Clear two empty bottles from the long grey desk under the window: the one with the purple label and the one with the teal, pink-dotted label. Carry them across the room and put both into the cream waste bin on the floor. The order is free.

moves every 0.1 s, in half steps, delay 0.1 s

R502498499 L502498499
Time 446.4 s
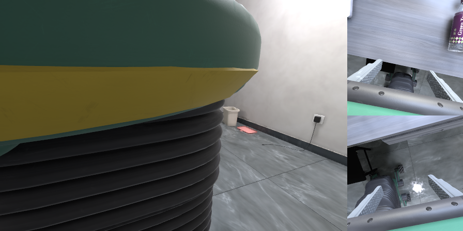C516 R348471356500600500467500595110e425384358 L325459257500600500468500595110e402406261

R486500489500504504500 L493502499498498505500
R459506476500510513497 L479512497495496512500
R434512462499514521500 L466520495491496518500
R416514453499518525500 L456526493489494523500
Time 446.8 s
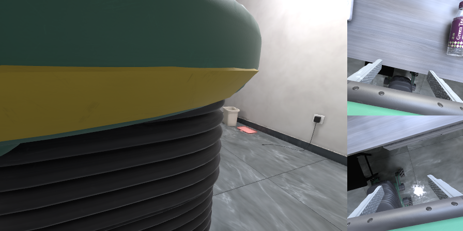C516 R342472353494600500472498596107e423384358 L322461257495600497466501594110e402405262

R404514448498522528500 L449528492489492526500
R400516445499522530496 L446528491488492529500
R399516443500522531500 L447526493489494528500
R399516443498522532500 L453524495489494526500
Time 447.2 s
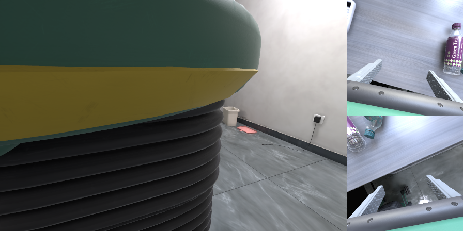C516 R319477341474596503490494599103e410386355 L309469255475596487460502592110e404403265

R399514443498522532500 L459520494489494523500
R399514446498522532496 L464516496490494521500
R399514446498522532500 L475510495494496514500
R400512445498520532500
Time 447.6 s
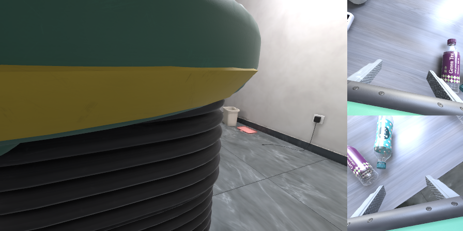C516 R298481330455589508508495600099e397390349 L301473255464591480456502590110e404404268

R406512447500520531500
R413510452499520530497 L504496498
R422508457500518527500
R432506463501514524500
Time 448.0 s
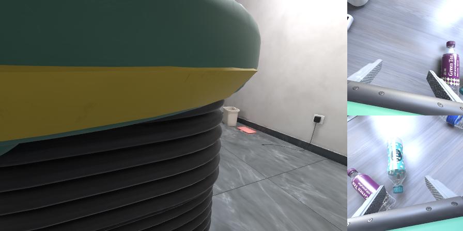C516 R281484320442580515522498598096e388395340 L301473254463591480456502590110e404403268

R453502474500508518500
R480498488
R497494499500502504500
hold
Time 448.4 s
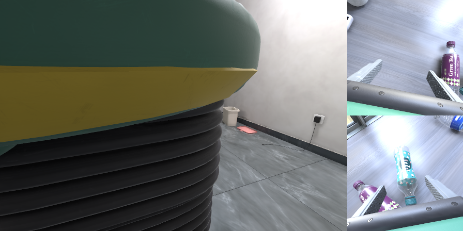C516 R273485316436575518527500596096e383401332 L301473254463591480456502590110e405403268

hold
hold
hold
L504496500
R504494500
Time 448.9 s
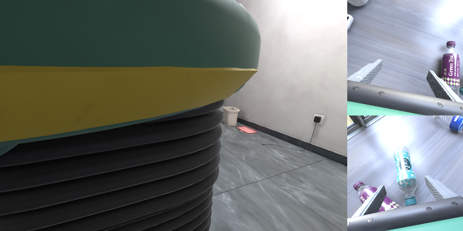C516 R273485316436574519527500596096e383401331 L301473254463591480456502590110e405403268

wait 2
L502496499
hold
R498502501500500500497
R490522503
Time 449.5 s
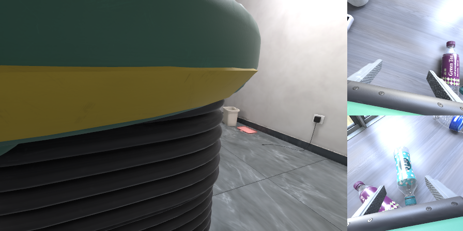C516 R273484316436574518527500596096e383401331 L301473254463591480456502590110e405403268

R481542507
R475552508
R475554508498498501496
R478550509
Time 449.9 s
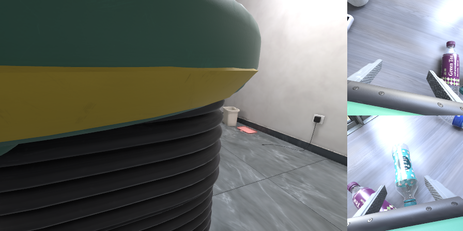C516 R269494317436575518527500596089e377407329 L301473254463591480456502590110e405403268

R481544507
R484536504
R488528504501500502460
R493516504501500502460
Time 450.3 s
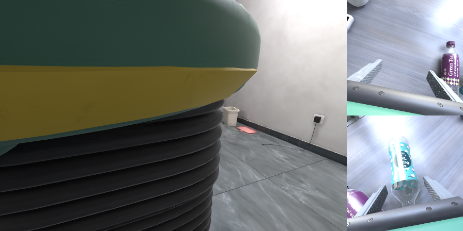C516 R265503319436575518527500596089e373411327 L301473254463591480456502590110e405403268

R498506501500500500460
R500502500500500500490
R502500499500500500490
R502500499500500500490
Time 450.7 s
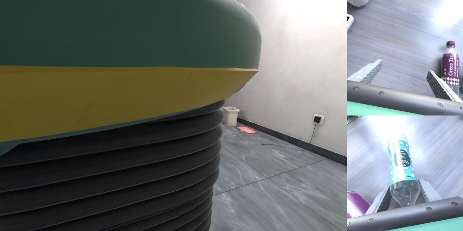C516 R263505319435574518527500596062e371413326 L301473254463591480456502590110e405403268

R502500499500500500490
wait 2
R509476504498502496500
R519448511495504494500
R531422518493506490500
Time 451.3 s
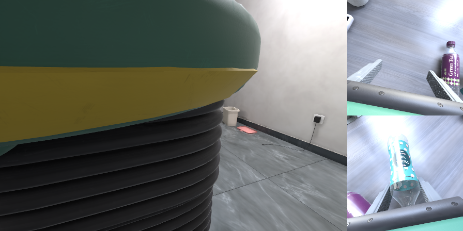C516 R265501320437576518528501596063e373410329 L301473254463591480456502590110e405403268

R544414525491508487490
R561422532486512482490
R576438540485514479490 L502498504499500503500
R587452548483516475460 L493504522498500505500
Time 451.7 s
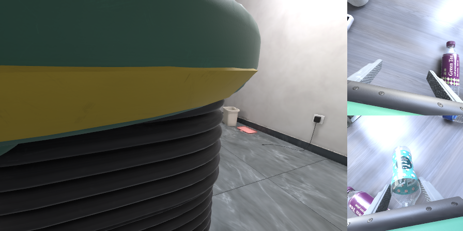C516 R274487325445582516535505594066e379402338 L301473254463591480456502590110e405403268

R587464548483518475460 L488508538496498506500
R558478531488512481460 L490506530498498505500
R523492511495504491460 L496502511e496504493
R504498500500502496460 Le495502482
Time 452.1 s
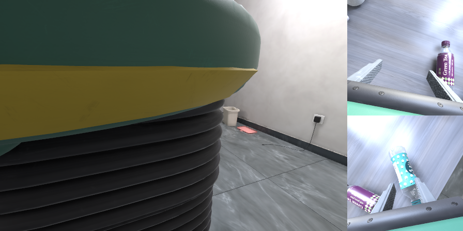C516 R288481333458590512544509589041e387394347 L299474260460589478455502589110e404404271

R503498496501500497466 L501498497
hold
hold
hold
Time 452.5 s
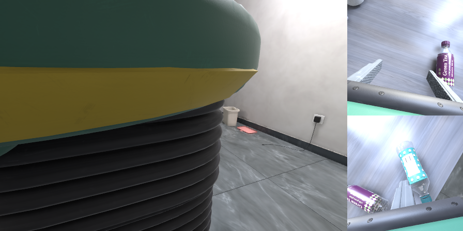C516 R288481333459591512544508589000e387394347 L299475260459589478455501590110e404404269

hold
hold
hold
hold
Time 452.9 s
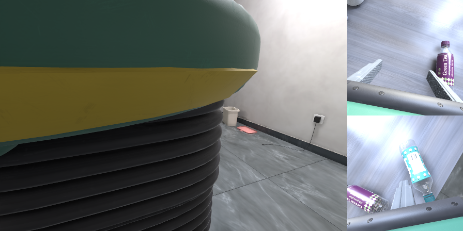C516 R288481333460591512544508589000e387394347 L299475260459589479455501590110e404404269

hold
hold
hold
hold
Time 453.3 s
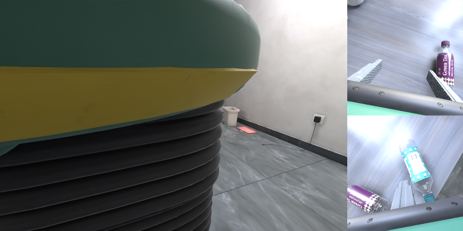C516 R288481333460591512544508589000e387394347 L299475260459589479455501590110e404404269

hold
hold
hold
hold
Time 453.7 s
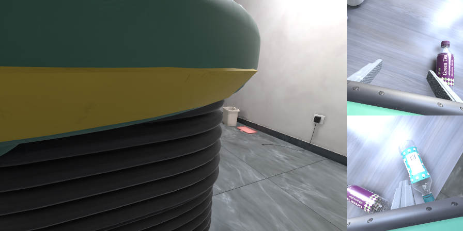C516 R288481333460591512544508589000e387394347 L299475260459589479455501590110e404404269

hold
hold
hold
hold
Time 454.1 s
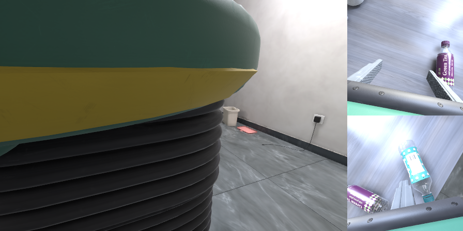C516 R288481333460591512544508589000e387394347 L299475260459589479455501590110e404404269

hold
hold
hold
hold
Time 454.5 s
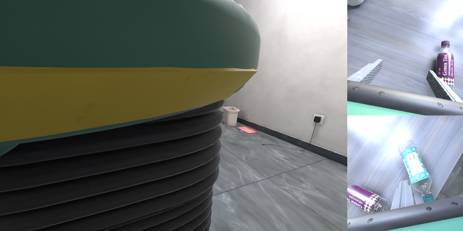C516 R288481333460591512544508589000e387394347 L299475260459589479455501590110e404404269

hold
hold
R510500506504496507540
R518504513509492513540
R525504519514490518540
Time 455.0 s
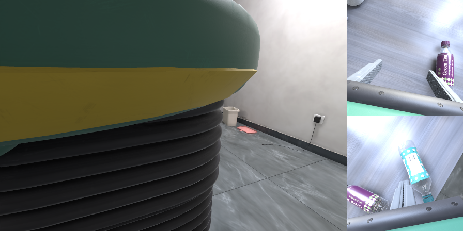C516 R288482334458590512543508590007e388394347 L299475260460589479455501590110e404404269

R529506521516490519540
R531506520516490519540
R528506520514490520540
R525506519514490518531
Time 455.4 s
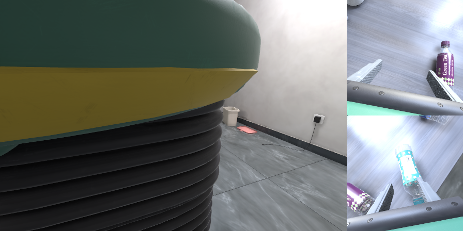C516 R294484338445582518535504593065e397390347 L299475260460589479455501590110e404404269

R522504513510492515500
R514500506506496508500
hold
hold
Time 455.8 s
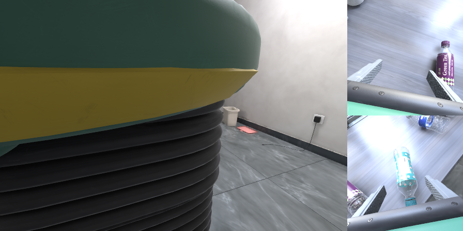C516 R298485341436574520530500595096e402388346 L299475260459589479455501590110e404404269

hold
R493520504
R483542506500500500495
R479554506
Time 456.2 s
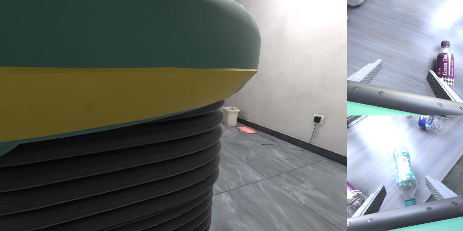C516 R297488342436574520530500595096e398390344 L299474260459589478455501590110e404404269

R479554506
R481548507
R484542504501500502497
R486534503
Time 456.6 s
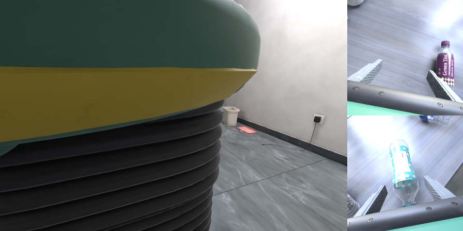C516 R292499343437575520530500595091e392394339 L299475260459589479455501590110e404404269

R488528504500500500460
R493518504498500501460
R496506502498500501460
R502502499500500500490
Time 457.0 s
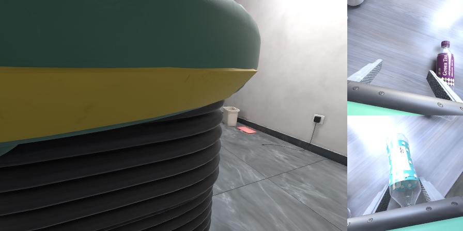C516 R289505344436574520530500595065e387398334 L299475260459589479455501590110e404404269

R502502499500500500490
R502502499500500500490
R502502499500500500490
hold
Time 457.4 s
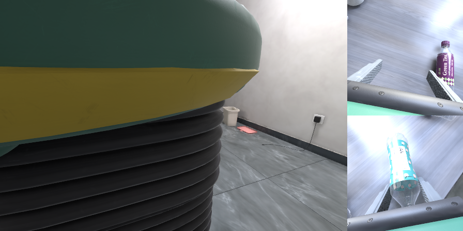C516 R289505344436574520530500595062e387398334 L299475260459589479455501590110e404404269

hold
hold
R505476502498502496500
R513448503497504495500
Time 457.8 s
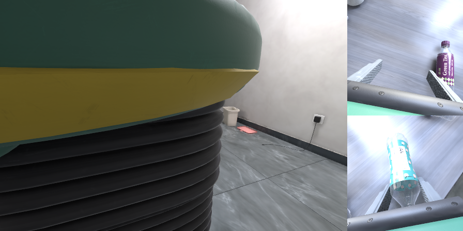C516 R289505344436574520530500595062e387398334 L299475260459589479455501590110e404404269

R521422505493506490500
R531412509491508487500
R544420511486512480500
R555438510483516475500
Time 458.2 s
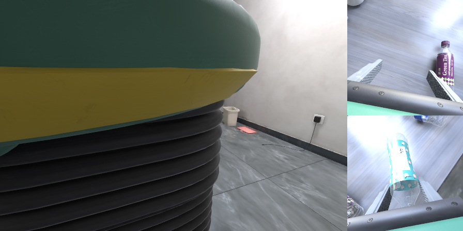C516 R295488346445581519537504593062e397390349 L299475260459589479455501590110e404404269

R559454510479516472500
R560462512479516472500 L501498502
R560466512479518472500 L491504522498498505500
R556470510483516475500 L482510540497498508500
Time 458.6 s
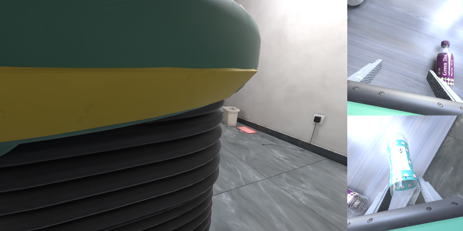C516 R306481348461591513548508587062e402387353 L298475260459589478455501589110e404404269

R537480506489510483500 L488508533
L497500513499500503500e495504494
R506494499 L501498502499500503495e496502484
R523486502494506492500 L489504523496500506500e490510503
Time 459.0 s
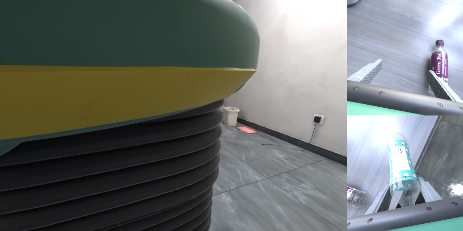C516 R311478350471595509554509584062e405387355 L296477266456587477454501589105e403405271

R544474507486512482500 L475514557495498512500e479522524
R538476508487510484500 L479512556e479522515
L491504527e485514492
R506496499 Le493506477
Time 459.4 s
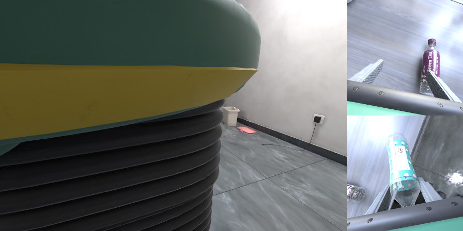C516 R317474351480598503560510580062e407386356 L292479275453584474454501589105e400409273

Le494504474
R516490501497504495500 L496504518498500505496e487514493
R537478506488512486500 L479514556495498512500
R540476509486512482500 L476516564495498512500
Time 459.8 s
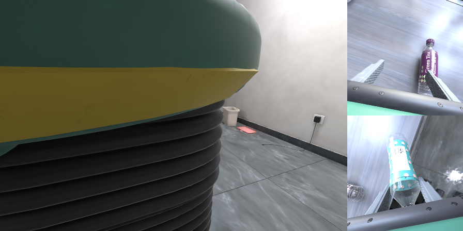C516 R320474351483599502562509578062e407386356 L290480278451583473453501588101e398410270

R523484506 L487506536e481522512
Le486512482
L502496495e489510474
R506492499499502498500 L502500504501500502497e488512486
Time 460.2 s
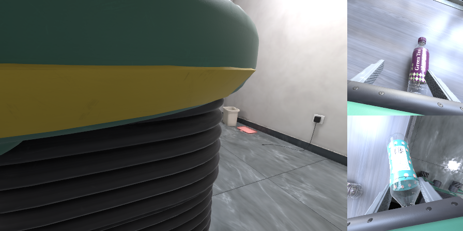C516 R323471352489599498565509575062e407386357 L287482285448580471452501588101e394415273

R522484504493508490500 L488506533499498507500
R536478509488510486500 L478512554496498509500
R526484507492506488500 L485510541495500507500e484532531
L497500515e489516501
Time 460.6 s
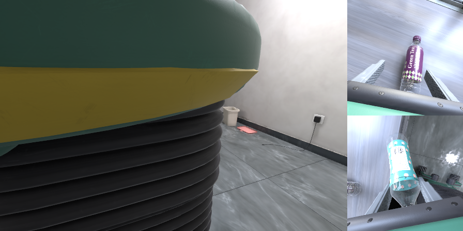C516 R328469353496600493570508571062e408386357 L284484292445578469452501587098e391420275

R505496497499502498500 L500498500e492510488
R517488498496504496500 L493502517500500504497e488522506
R529482503493508490500 L486508539497498508500e482540527
R522484504494506492500 L489506532e486536525
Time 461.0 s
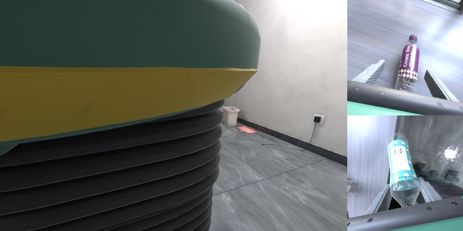C516 R330467353499600490572507570062e408386358 L283485295443576468451500587095e389423276

L496500513
R504496498499500498500
hold
L504496498
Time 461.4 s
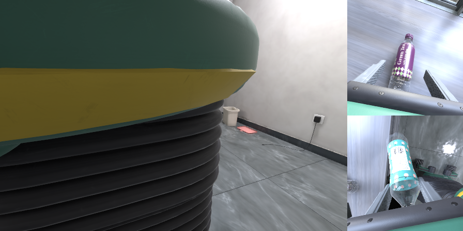C516 R332466354502599488573506568062e408386358 L281486298442575467451500587095e387427279

hold
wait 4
R503498496
hold
hold
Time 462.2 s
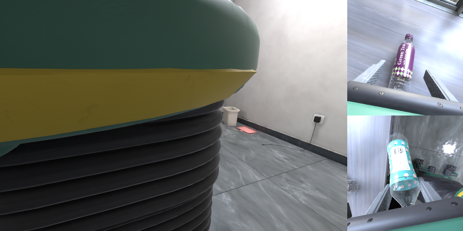C516 R332466354502599488573507568062e408386358 L281486298442575467451500587095e387427279

hold
L497528495500502500497
L490558489501502502495
L487570487501502502500
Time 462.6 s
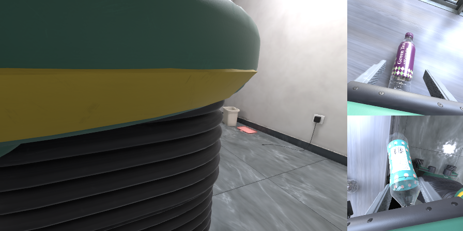C516 R332466354502599488573507568062e408386358 L280492297441574468452500587090e386429279

L489564488
L493554490498504501500
L495542494498504501460
L498526496500502500460
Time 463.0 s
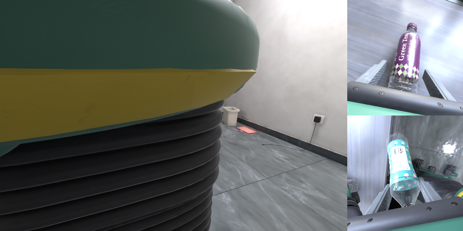C516 R332466354502599488573507568062e408386358 L278504296441574468453500588083e384434278

L498508496501500502460
L501500497501500502460
L502500499500500500490
L504500498500500500490
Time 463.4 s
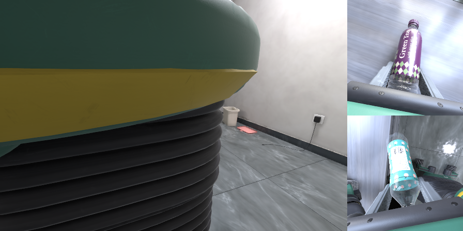C516 R332466354502599488573507568062e408386358 L277506295440574469453500589058e384435278

L504500498500500500490
hold
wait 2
L512476494503498496500
L525450487504498494500
